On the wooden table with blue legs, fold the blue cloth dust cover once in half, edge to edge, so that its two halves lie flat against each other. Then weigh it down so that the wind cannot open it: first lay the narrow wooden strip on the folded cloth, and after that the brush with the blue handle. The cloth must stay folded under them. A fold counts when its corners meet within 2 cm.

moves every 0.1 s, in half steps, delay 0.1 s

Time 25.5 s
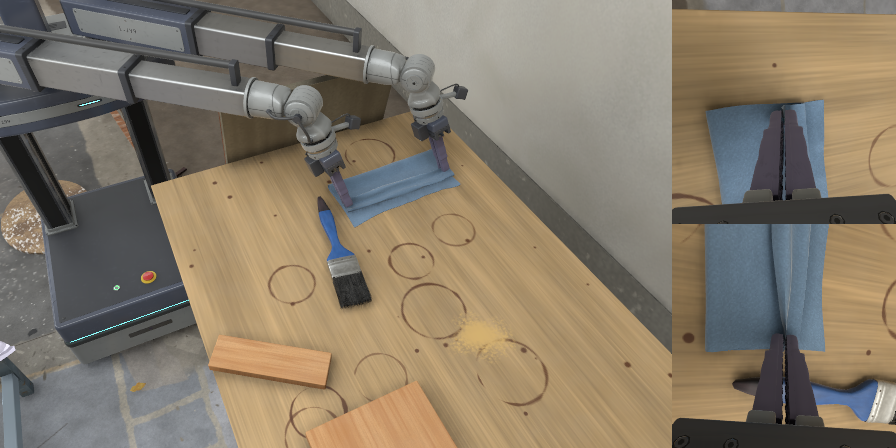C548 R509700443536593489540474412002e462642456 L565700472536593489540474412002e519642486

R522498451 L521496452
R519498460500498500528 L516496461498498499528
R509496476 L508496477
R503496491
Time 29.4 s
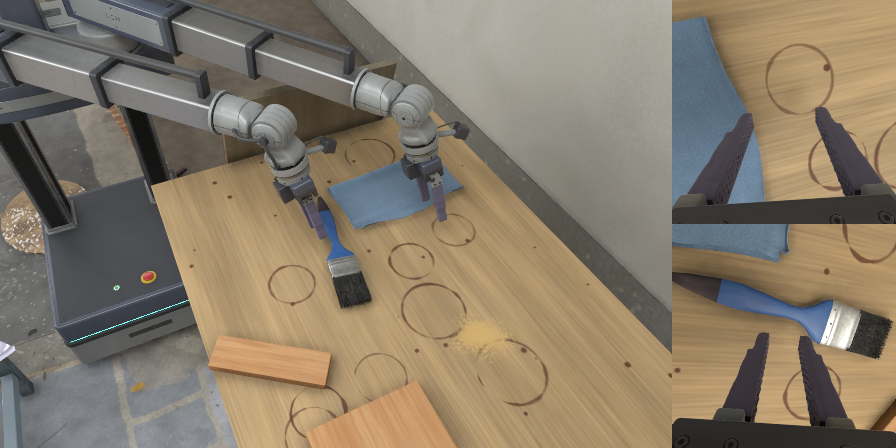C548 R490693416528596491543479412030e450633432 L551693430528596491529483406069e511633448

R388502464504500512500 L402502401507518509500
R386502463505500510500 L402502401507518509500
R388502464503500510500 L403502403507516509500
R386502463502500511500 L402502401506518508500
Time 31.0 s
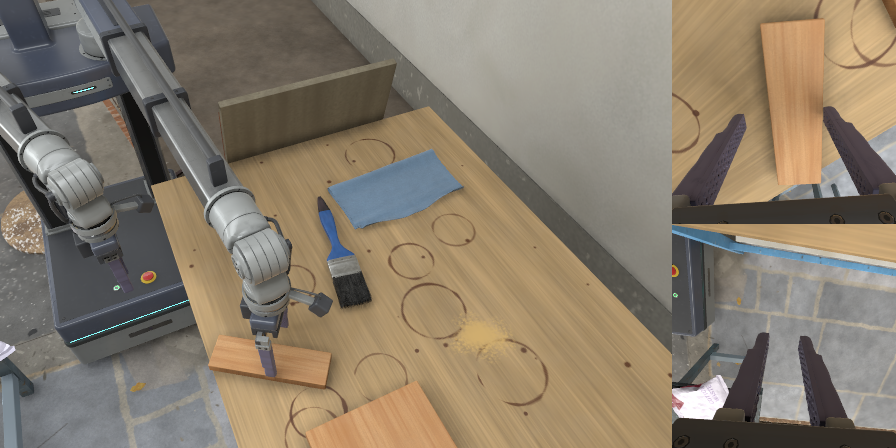C548 R403696388501600500547500412030e385633406 L476696353501600500484500401080e462633375

L500496500
hold
hold
L499496502
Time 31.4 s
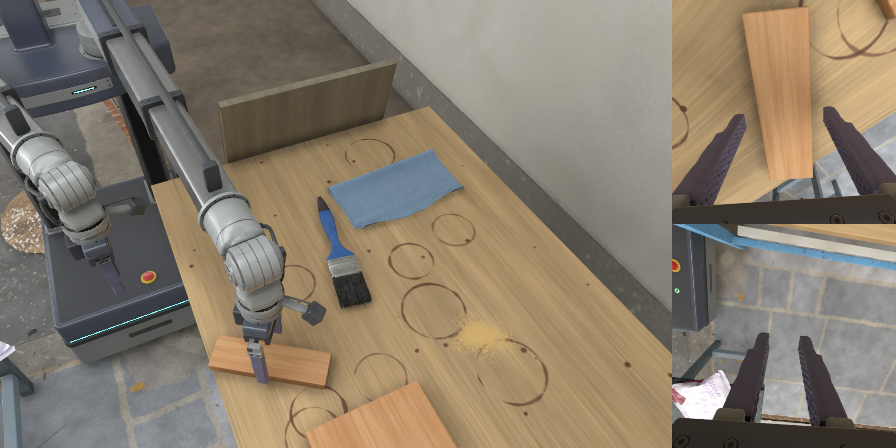C548 R401696387500600500547500412030e384633405 L474696351500600500482500402080e461633373

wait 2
L497498501
R499500502 L497500501
R499504502 L499502502
R498506499 L500504500
R498506499 L500506500
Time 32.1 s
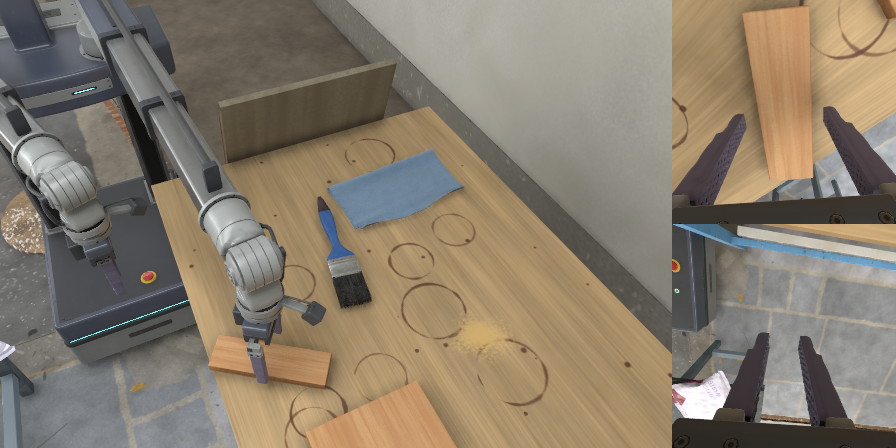C548 R402696387500600500547500412030e384633405 L474696351500600500482500402080e461633373

R498506499 L498506499
R499508502 L497506501
R499508502 L499506502
R499508502 L499508502
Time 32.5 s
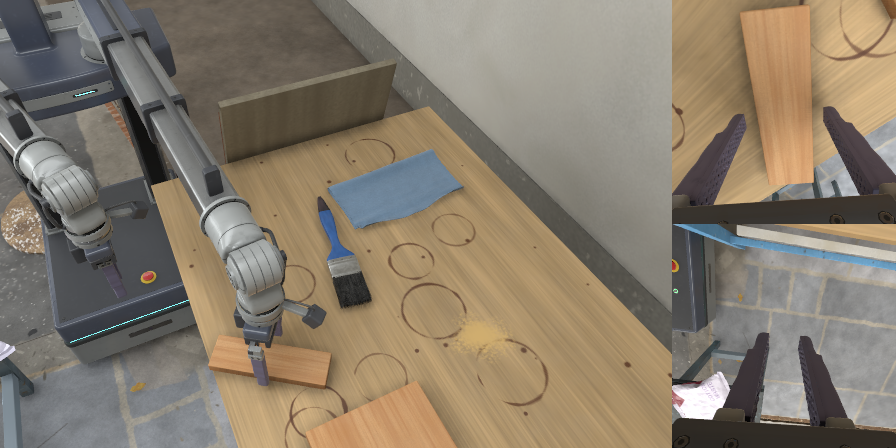C548 R402698387500600500547500412030e384635405 L474698351500600500482500402080e461635373

R499508502 L499508502
R499508502 L499506502
R497506501 L499506502
R498506499 L500504500
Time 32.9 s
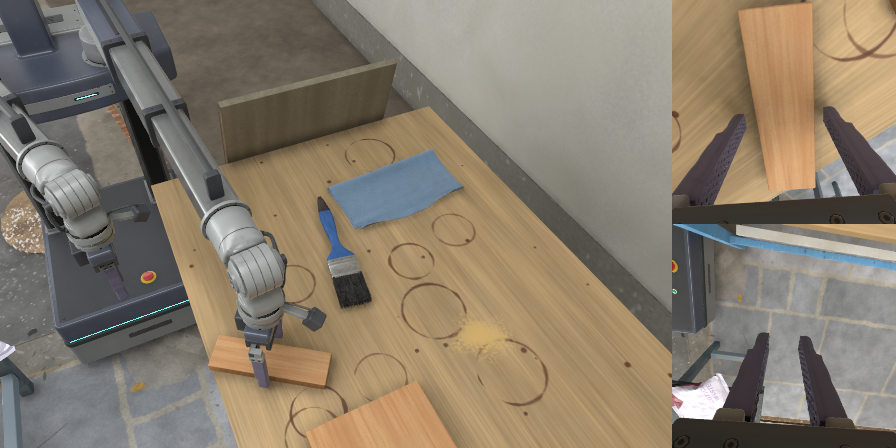C548 R402700387500600500547500412030e384637405 L474700351500600500482500402080e461637373

R498504499 L498504499
R499504502 L497504501
R499502502 L497502501
R499500502
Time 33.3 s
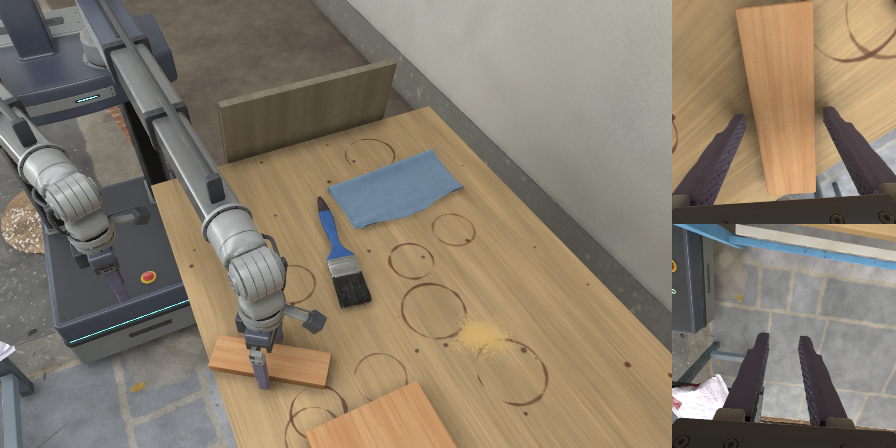C548 R402702387500600500547500412030e384639405 L474702351500600500482500402080e461639373

L500498500
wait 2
L499498502500500500460
L499498502500500500460
L497498501500500500460
hold
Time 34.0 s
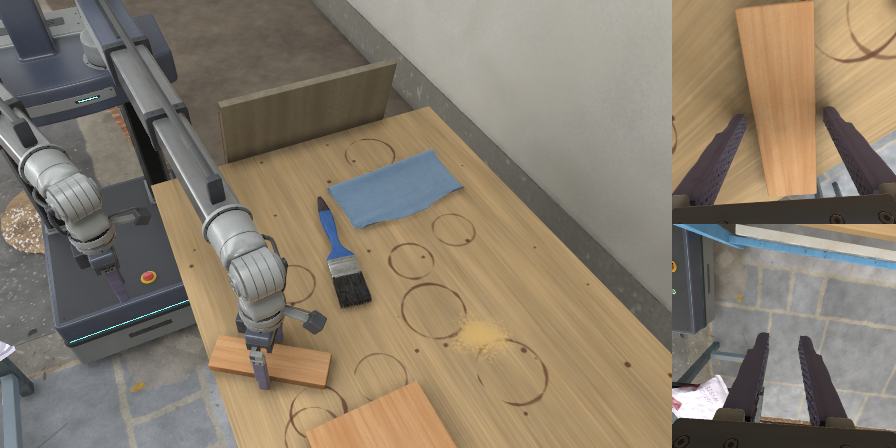C548 R402702387500600500547500412030e384639405 L474702351500600500482500402080e461639373

hold
L499498502500500500460
L499498502500500500460
L499498502500500500490
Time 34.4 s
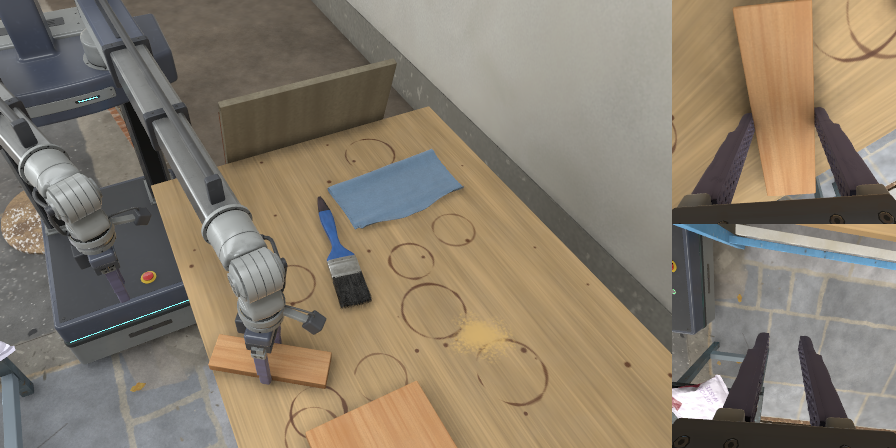C548 R402702387500600500547500412030e384639405 L474702351500600500482500402060e461639373

L500498500500500500490
L500498500500500500490
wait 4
L499496502
R500486500e500488500 L499486502e500488500
R500470500e500472500 L499468502e500472500
R497456501e499458502 L497456501e498458499
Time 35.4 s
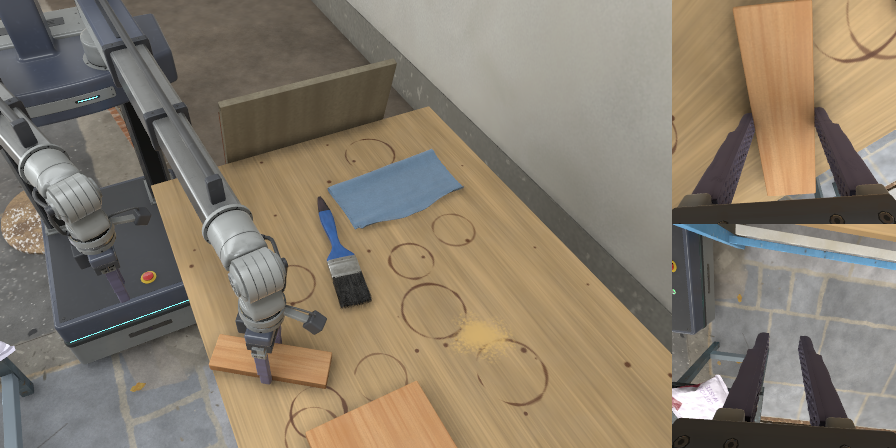C548 R402701387500600500547500412030e384639405 L474701351500600500482500402060e462639373

R497456501e499460502 L497454501e498460499
R497470501e499472502 L497468501e498472499
hold
hold
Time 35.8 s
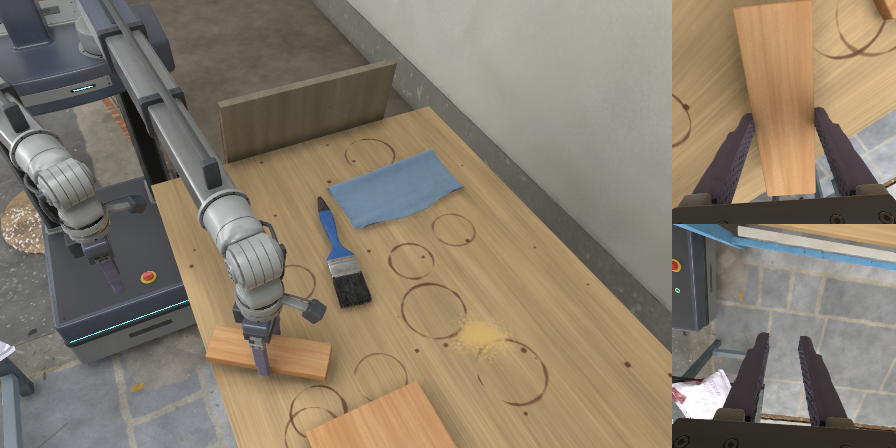C548 R402694387500600500547500412030e384631405 L474694351500600500482500402060e461631373

hold
R499498502
hold
L501496504
L517496525500496500500
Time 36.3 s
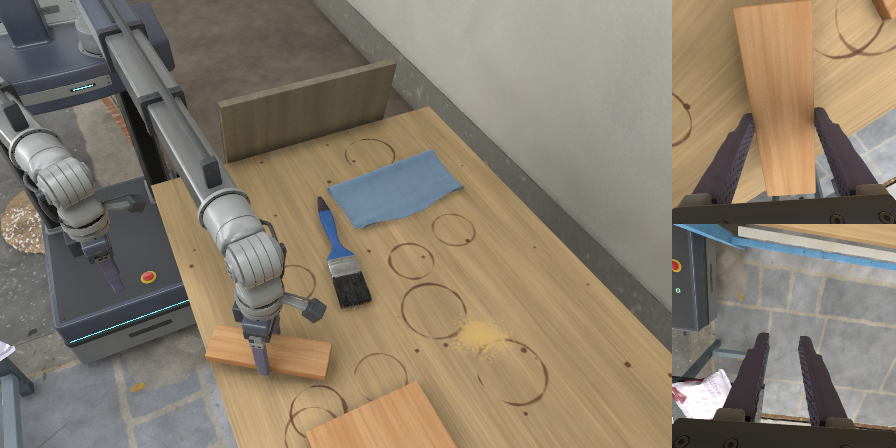C548 R402694387500600500547500412030e384631405 L474694351500600500482500402060e461631373

L534496553500490500500
L551496582500484500500
L560496598500482500500
L568496605500480500500
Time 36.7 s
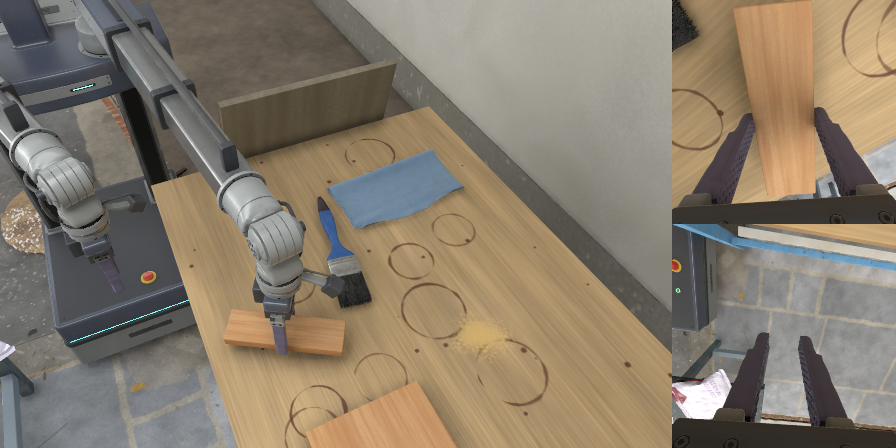C548 R402694387500600500547500412030e384631405 L482694363500600500490500400060e467631382

L570496606500480500500
L568496605501480498500
L568496607501480498500
L568496607500480500500
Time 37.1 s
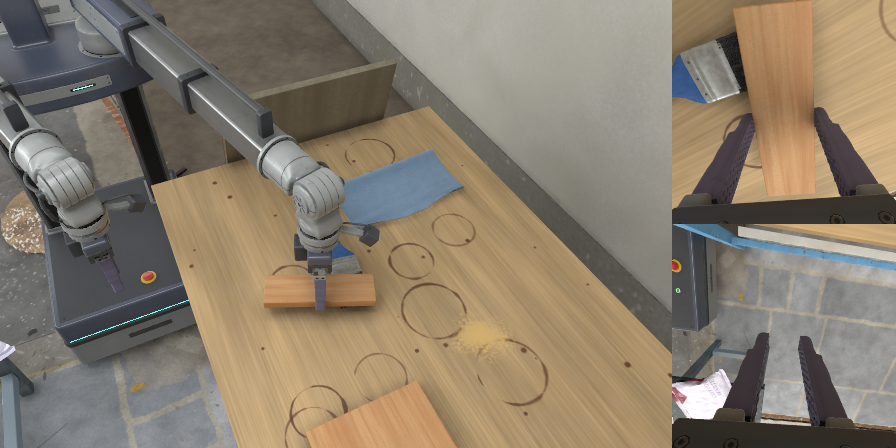C548 R402694387500600500547500412030e384631405 L496694384500600500504500400060e478631402

L570496608500480500500
L568496605500480500500
L568496605501480498500
L570496606501480498500
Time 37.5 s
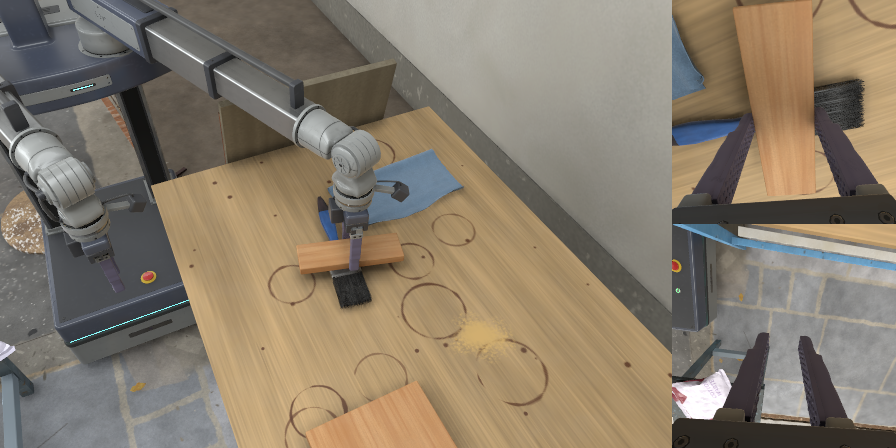C548 R402694387500600500547500412030e384631405 L511694406500600499519499402060e490631421

L570496608500480500500
L568496607500480500500
L567496605502480501500
L568496605503480499500
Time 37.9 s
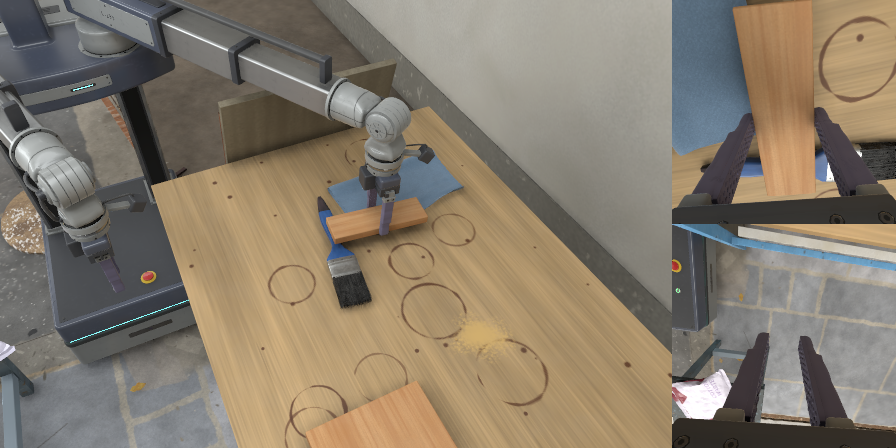C548 R402694387500600500547500412030e384631405 L525694428500600499532499405060e502631440

L567496603501480498500
L559496591500484500500
L545496569500488500500
L524496539
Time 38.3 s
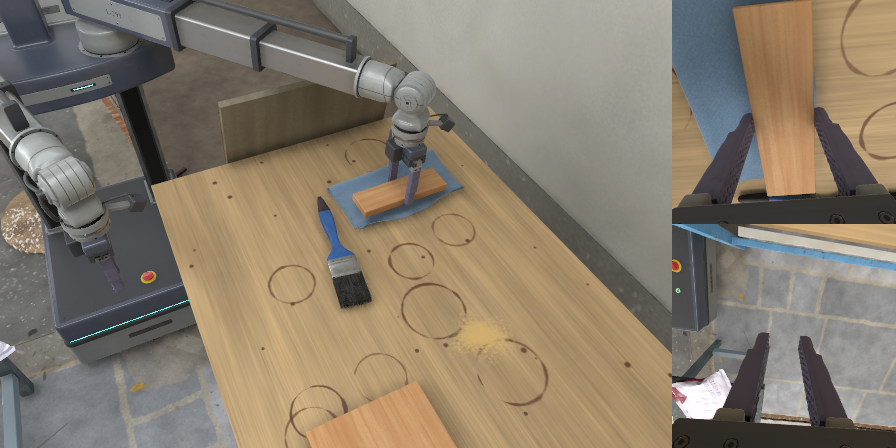C548 R402694387500600500547500412030e384631405 L538694447500600500544500410060e514631458

L507496515501496498500
hold
hold
hold
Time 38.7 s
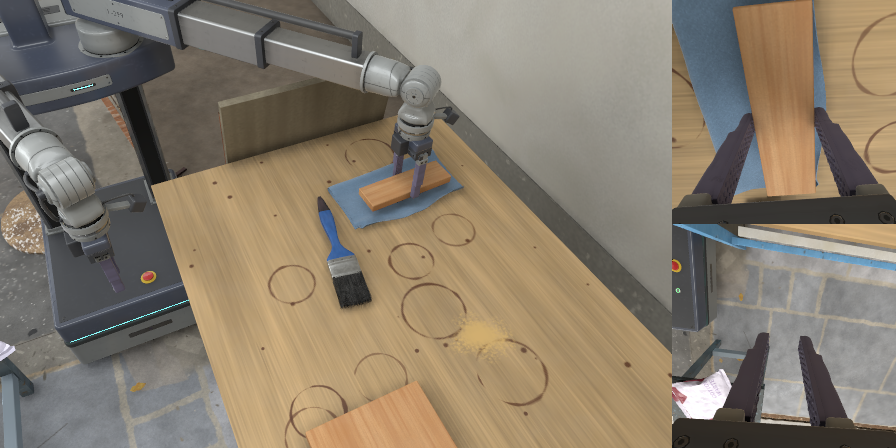C548 R402694387500600500547500412030e384631405 L540694451500600500546500411060e517631462

hold
hold
L496496499
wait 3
R498502499 L498500499
R498514499e500516500 L498512499e500516500
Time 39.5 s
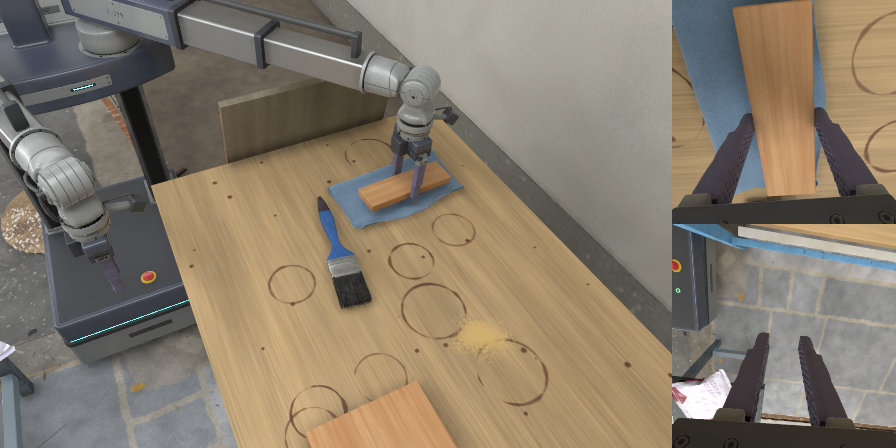C548 R402694387500600500547500412030e384631405 L540694450500600500546500411060e517631462

R498528499e499530502 L498526499e500530500
R497536501e499538502 L497534501e500538500
R497532501e499534502 L497530501e500534500
R497518501e499520502 L497516501e500520500
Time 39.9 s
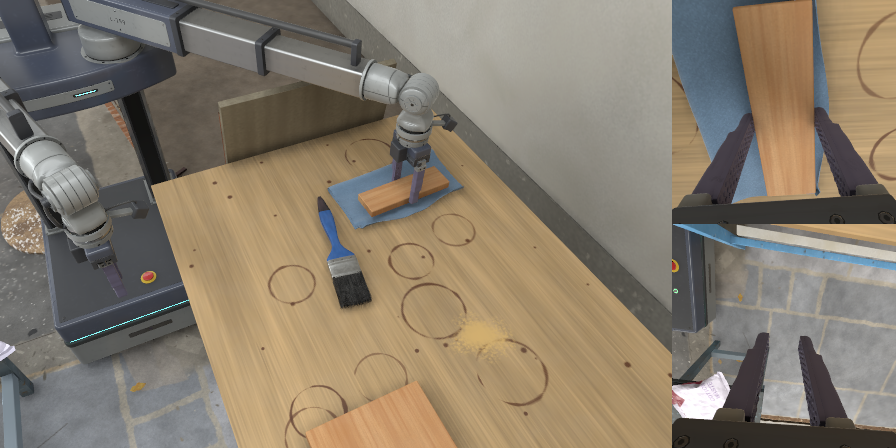C548 R402699387500600500547500412030e384636405 L540699450500600500546500411060e517636462

hold
hold
hold
hold
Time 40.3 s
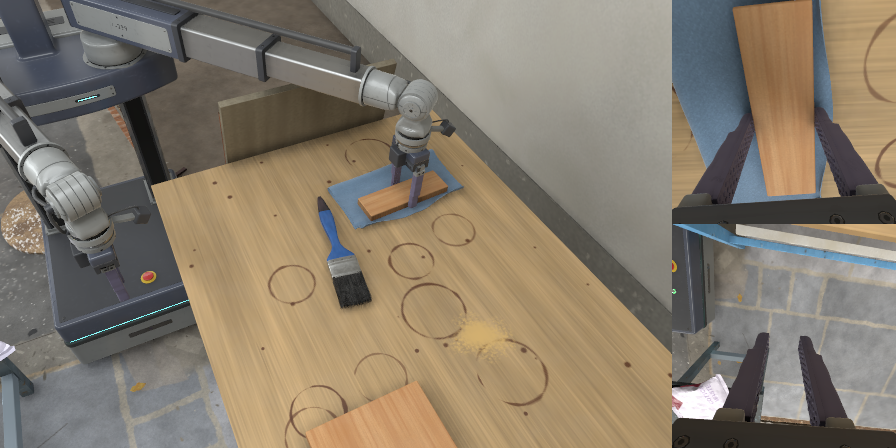C548 R402701387500600500547500412030e384638405 L540701450500600500546500411060e517638462

L498496499500500500517
hold
hold
hold
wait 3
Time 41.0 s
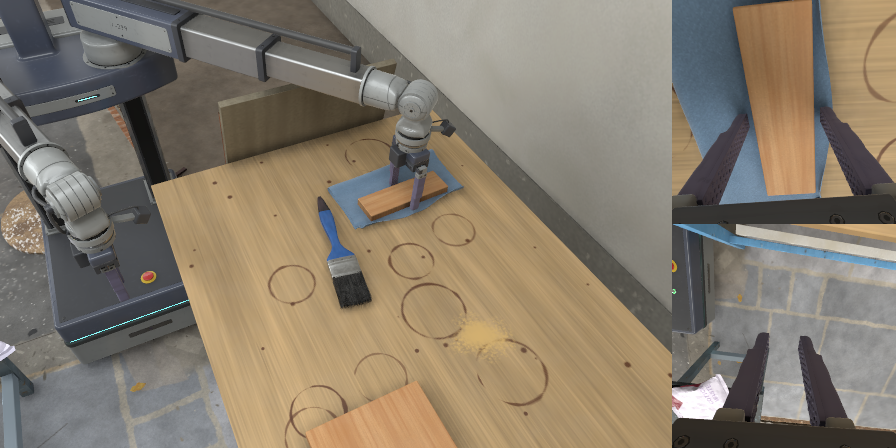C548 R402701387500600500547500412030e384638405 L540701450500600500546500411077e517638462

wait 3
R500494500 L497494501
R500482500e500484500 L497482501e500484500
R498468499e500472500 L498468499e500472500
R498462499e499464502 L500460500e502464501
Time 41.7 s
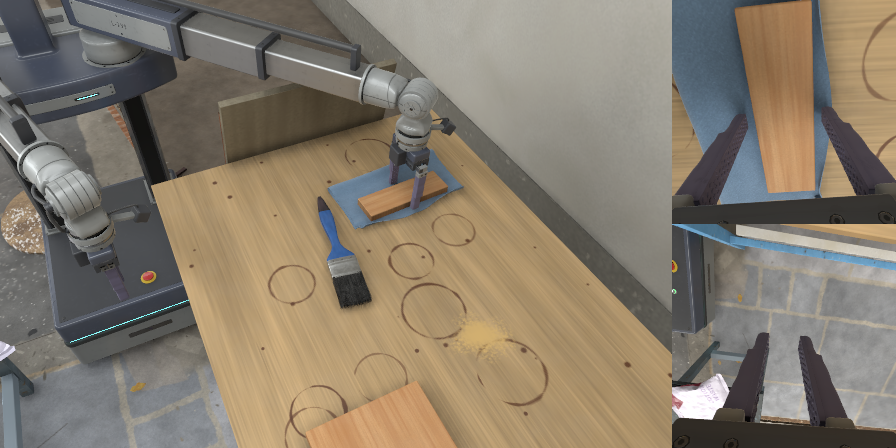C548 R402699387500600500547500412030e384637405 L540700450500600500546500411077e517637462

R497468501e499472502 L498468499e500472500
hold
hold
hold
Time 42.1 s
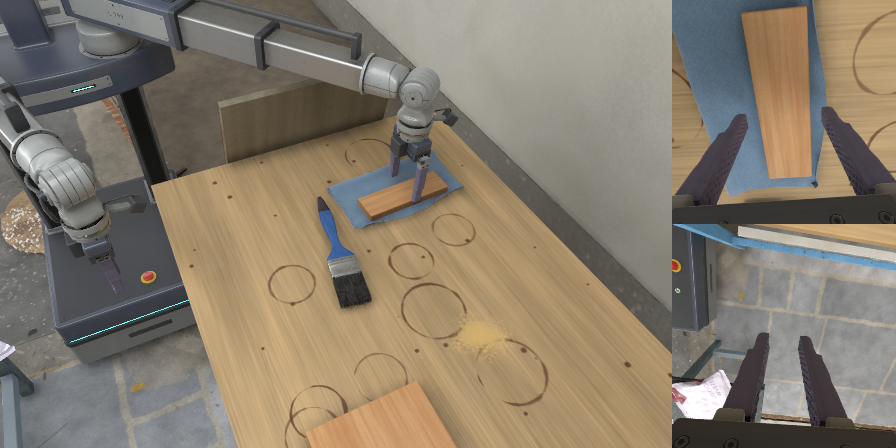C548 R402695387500600500547500412030e384632405 L540695450500600500546500411077e517632462

R498498499
hold
L497496501500500500474
L485496488500488500500
L468496471500468500500
L447496453500448500500
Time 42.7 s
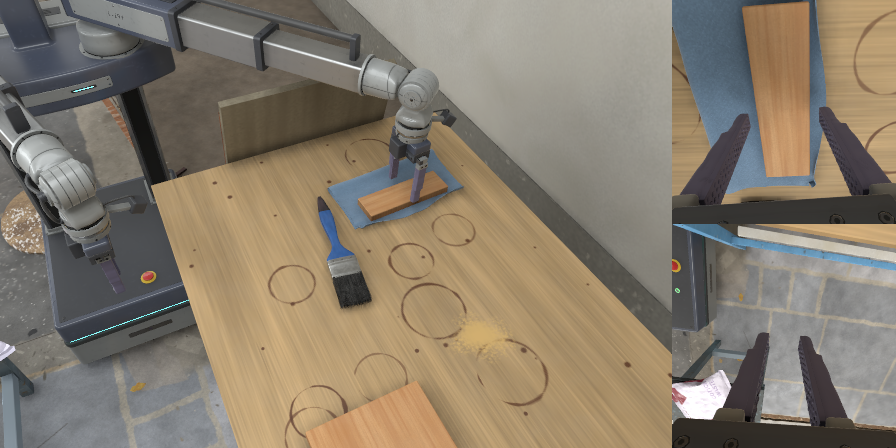C548 R402695387500600500547500412030e384632405 L538695449500600500551500414067e516632461

L436496443500436500500
L429496436500428500500
L427496436500426500500
L426496435500426500500
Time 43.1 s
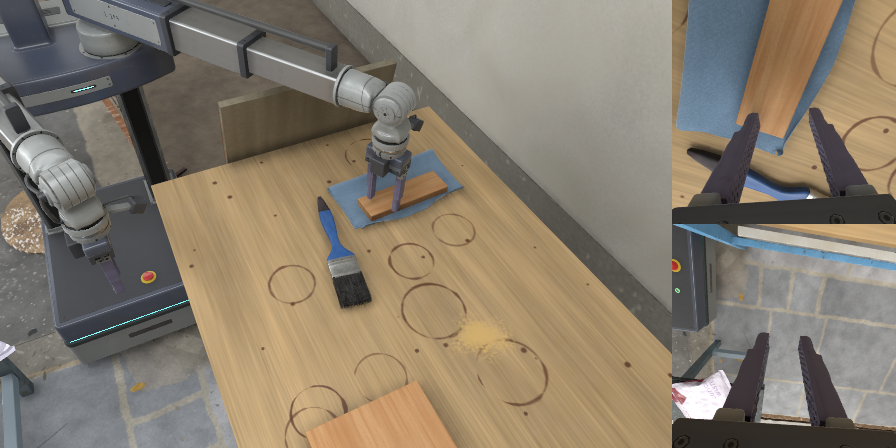C548 R402695387500600500547500412030e384632405 L525695437500600500584500445051e505632452

L426496435500426500500
L427496436500426500500
L429496436499426502500
L436496443499434502500
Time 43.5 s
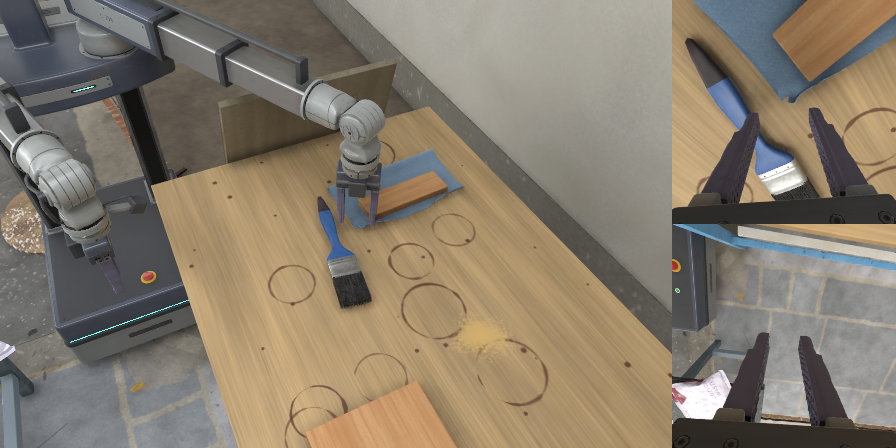C548 R402695387500600500547500412030e384632405 L511695424500600500600500494051e492632441

L449496454500448500500
L468498471498466499500
L487498489
hold
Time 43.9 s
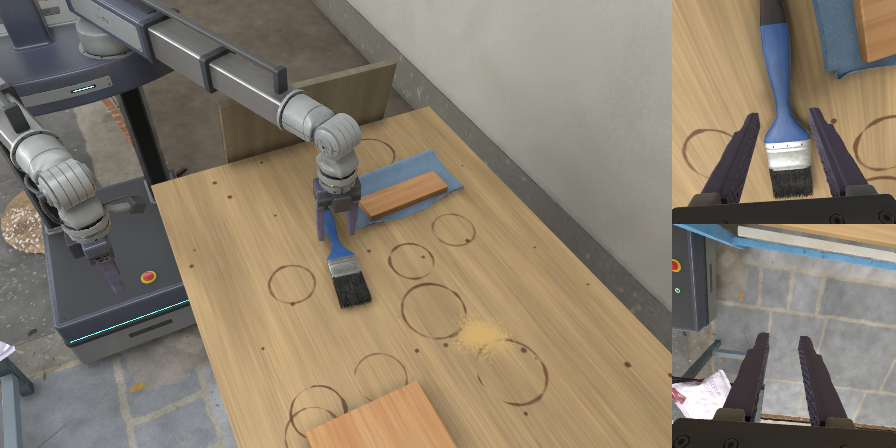C548 R402695387500600500547500412030e384632405 L502695416500600500597500526051e483632433

hold
hold
hold
R500500500 L497500501
R500502500 L498502499
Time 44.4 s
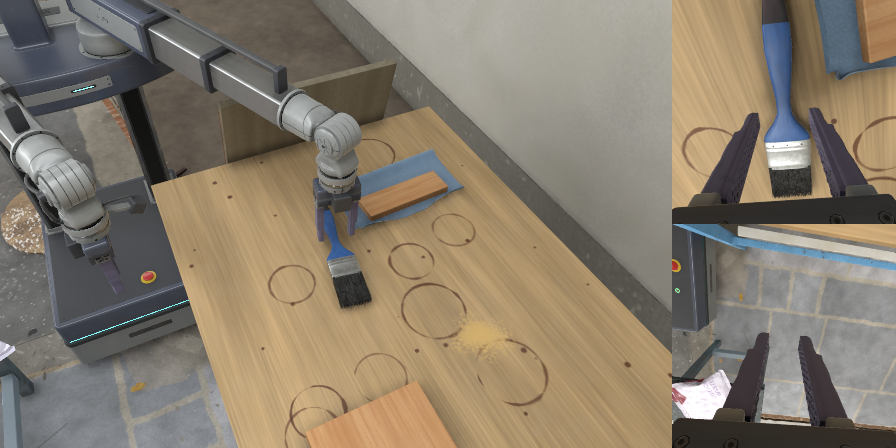C548 R402695387500600500547500412030e384632405 L502695416500600500597500526051e483632433

R497504501 L498504499
R497504501 L498504499
R497506501 L497504501
R500506500 L497506501
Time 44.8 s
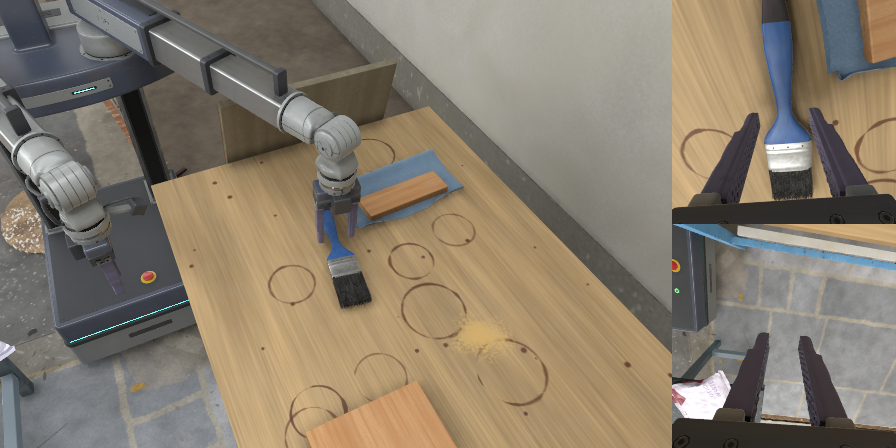C548 R402696387500600500547500412030e384633405 L502696416500600500597500526051e483633433

R500506500 L499506502
R500508500 L500506500
R497508501 L500508500
R497508501 L498508499
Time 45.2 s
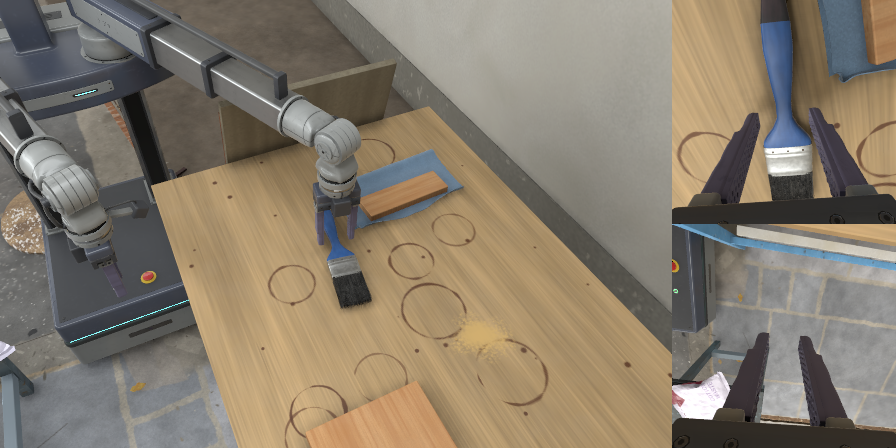C548 R402698387500600500547500412030e384635405 L502698416500600500597500526051e483635433

R498508499 L497508501
R498508499 L497508501
R498508499 L499508502
R499506502 L500506500
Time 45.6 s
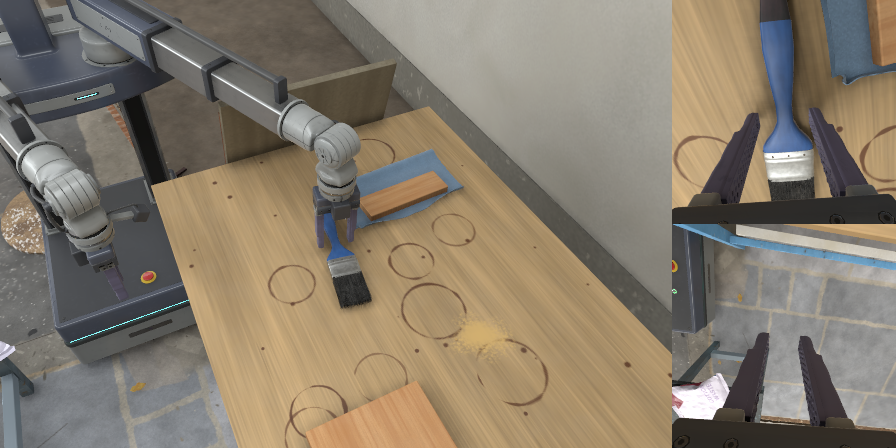C548 R402700387500600500547500412030e384637405 L502700416500600500597500526051e483637433

R499506502 L500504500
R499504502 L498504499
R498504499 L497504501
R498502499 L497502501
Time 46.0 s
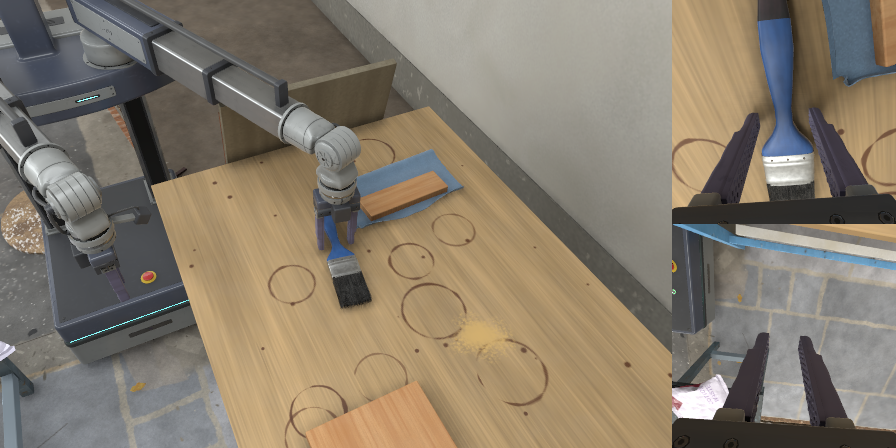C548 R402702387500600500547500412030e384639405 L502702416500600500597500526051e483639433

R498502499
L500500500
hold
hold
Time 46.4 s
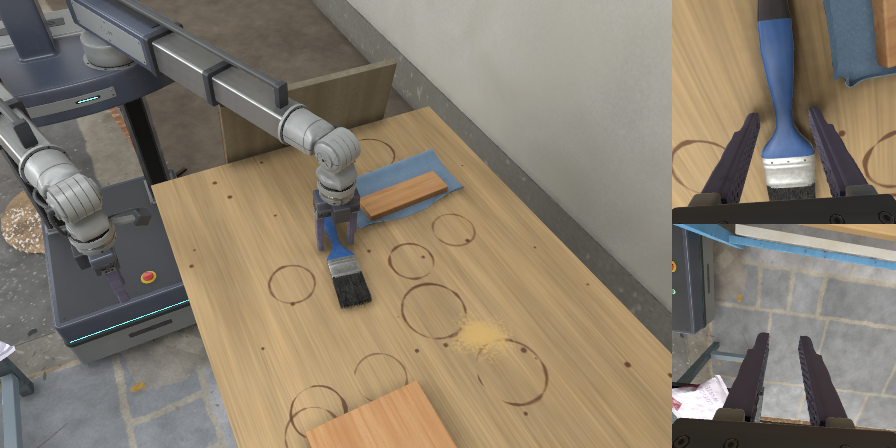C548 R402702387500600500547500412030e384639405 L502702416500600500597500526051e483639433

hold
L497496501500500500460
L497496501500500500460
L498496499500500500460
L498496499500500500460
L498496499500500500463
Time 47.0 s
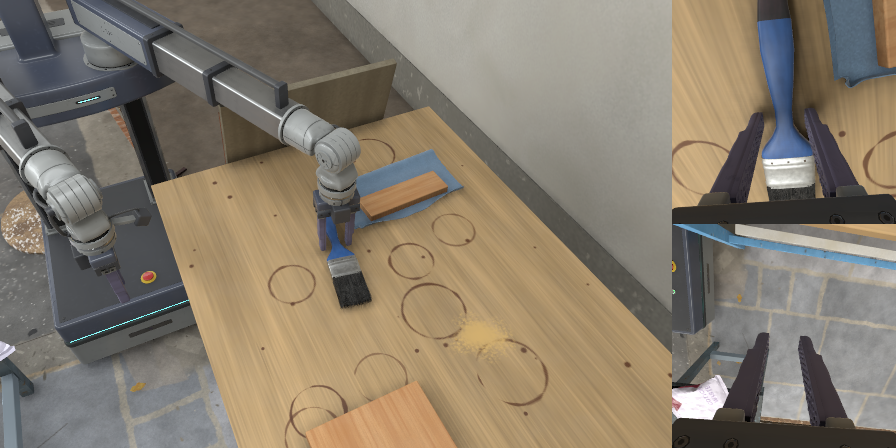C548 R402702387500600500547500412030e384639405 L502702416500600500597500526037e483639433

hold
hold
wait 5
R499494502 L499492502
R499482502e499484502 L499480502e500484500
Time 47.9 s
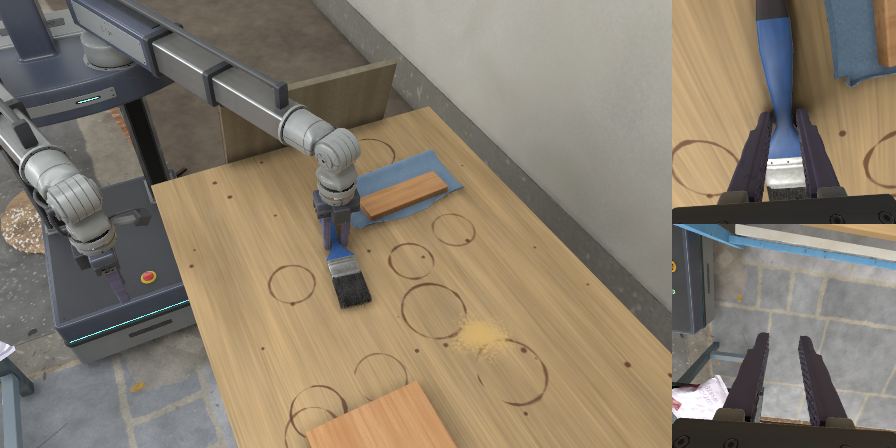C548 R402702387500600500547500412030e384639405 L502702416500600500597500526025e483639433

R497466501e499468502 L499464502e500468500
R498456499e499460502 L498456499e501460498
R498460499e500462500 L498458499e499462497
R500474500e499476502 L498472499e498476499
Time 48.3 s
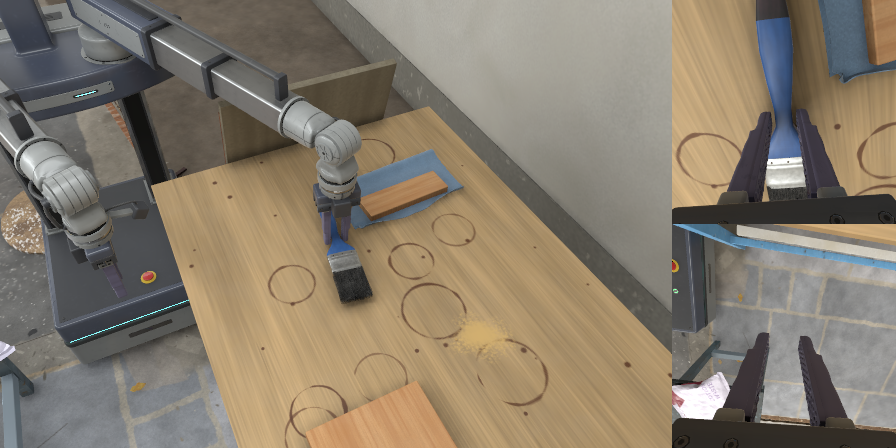C548 R402697387500600500547500412030e384634405 L502697416500600500597500526025e483634433

hold
hold
R497500501 L501498504500502500500
L515498524500518500500
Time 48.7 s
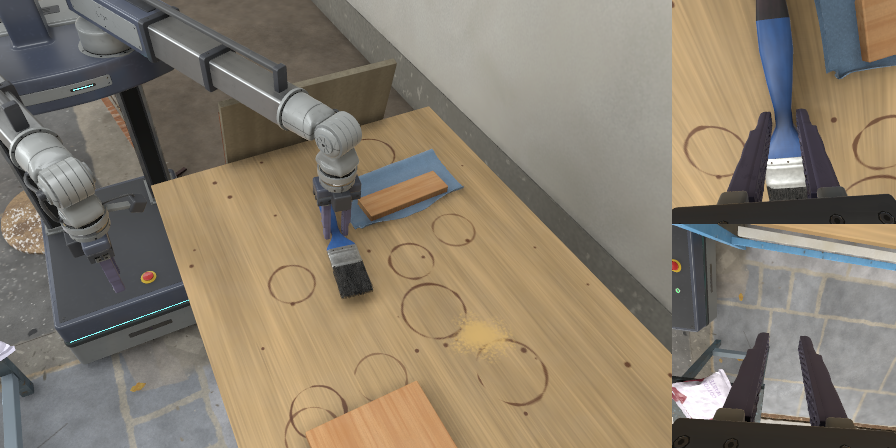C548 R402694387500600500547500412030e384631405 L502694416500600500597500526025e483631433

L531496549500538500500
L546496574500556500500
L556496586501566498500
L561496592501570498500
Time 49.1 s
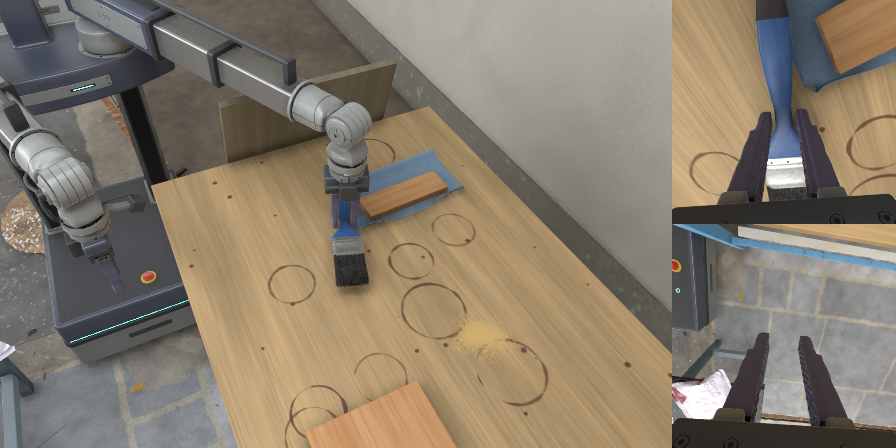C548 R402694387500600500547500412030e384631405 L508694424499600500600501503025e488631440

L560496594501574498500
L560496594500574500500
L561496592500574500500
L561496592501572498500
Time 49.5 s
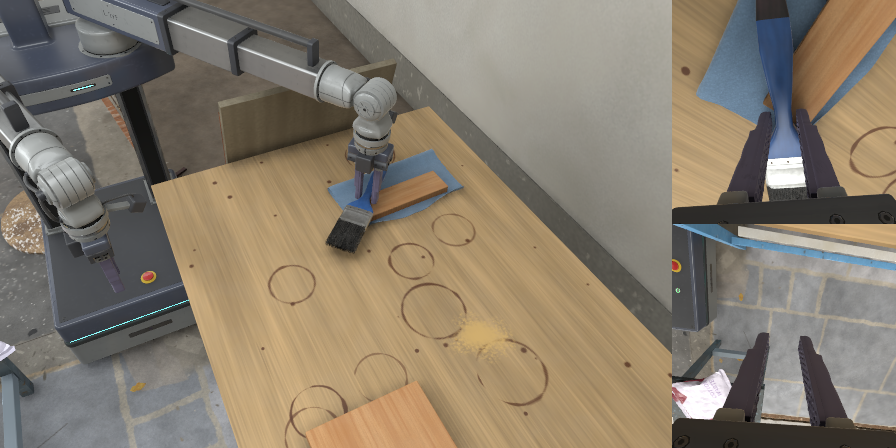C548 R402694387500600500547500412030e384631405 L520694443500600500589500454025e498631456

L557496589501572498500
L549496577500560500500
L537496558500546500500
L518496532501526498500
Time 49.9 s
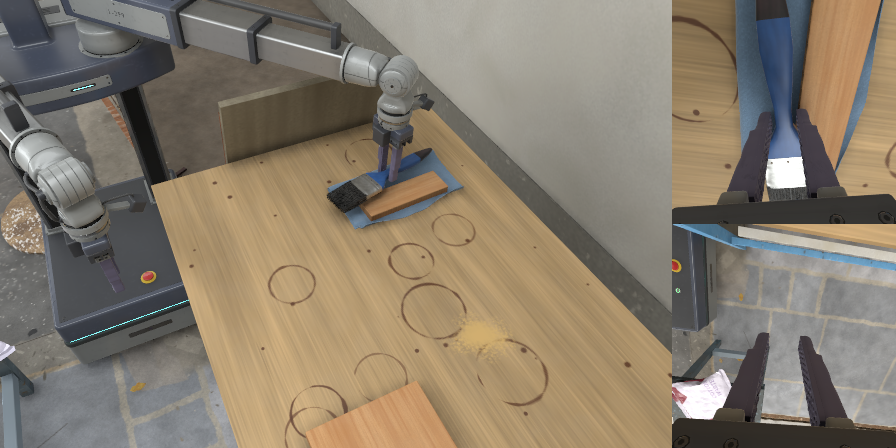C548 R402694387500600500547500412030e384631405 L532694461500600500558500418025e509631471

L507496511
L498496499500502500500
hold
hold
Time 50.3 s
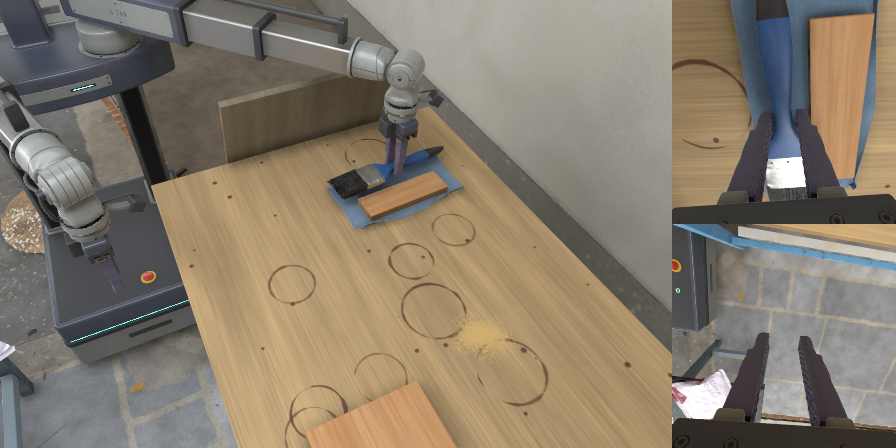C548 R402694387500600500547500412030e384631405 L535694465500600500547500412025e511631475

hold
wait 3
R498502499 L497502501
R498516499e500518500 L499514502e500518500
R498530499e499532502 L500530500e500532500
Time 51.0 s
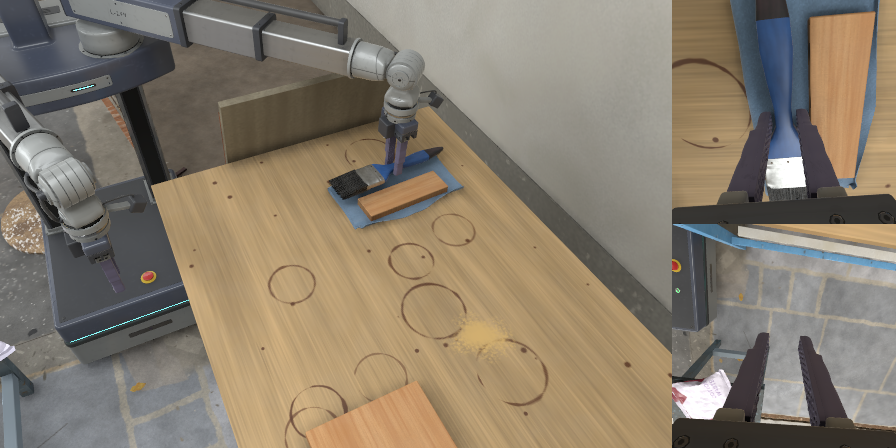C548 R402694387500600500547500412030e384631405 L535695465500600500548500412025e511631475

R498538499e499540502 L498536499e501540498
R498532499e499534502 L498530499e500534500
R497518501e499520502 L498516499e501520498
R500506500
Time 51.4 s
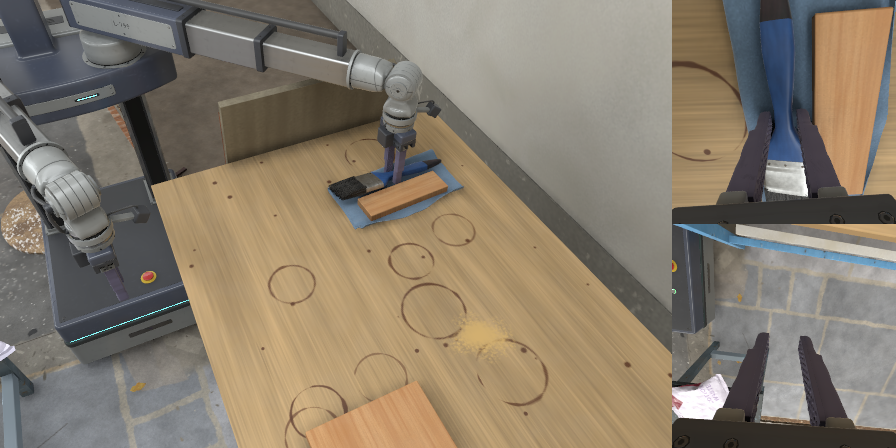C548 R401701387500600500547500412030e384638405 L535701465500600499548499412026e511638475

hold
hold
hold
L500498500500500500500
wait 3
L498498499500500500515
hold
hold
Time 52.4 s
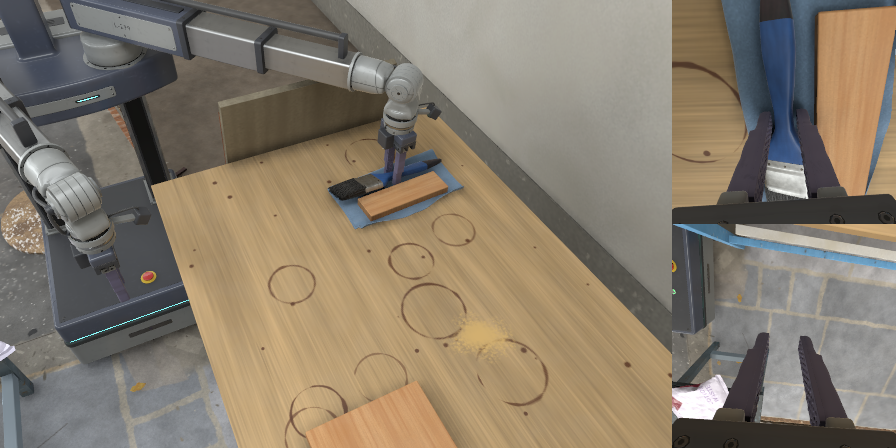C548 R402702387500600500547500412030e384639405 L535702465500600500548500412025e511639475

hold
hold
hold
hold
